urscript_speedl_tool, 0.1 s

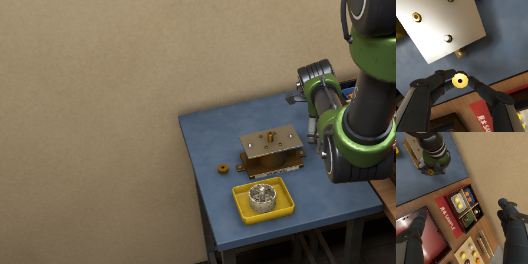R 403 654 1007, -27 75 61, 18 -58 79, 126, tips 0 -75 146, 12 74 147, -12 74 147. L 219 896 1045, -1 100 -2, 33 2 95, 19, tips 0 17 145, 12 -19 146, -12 -20 147. Base. Camera 965, -7 63 77, 99 11 0

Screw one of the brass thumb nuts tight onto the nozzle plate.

speedl(in_tool([0.000, 0.000, 0.000, 0.00, 0.00, 0.00]), a=5) # right
rq_move(0) # right
set_thumb([0.000, 0.000, 0.000]) # right
set_index([0.000, 0.000, 0.000]) # right
set_middle([0.000, 0.000, 0.000]) # right
speedl(in_tool([0.146, -0.035, -0.113, -0.01, -0.02, -0.54]), a=5) # left
rq_move(245) # left
set_thumb([0.000, 0.000, 0.000]) # left
set_index([0.000, 0.000, 0.000]) # left
set_middle([0.000, 0.000, 0.000]) # left
set_base([0.000, 0.000, 0.00])
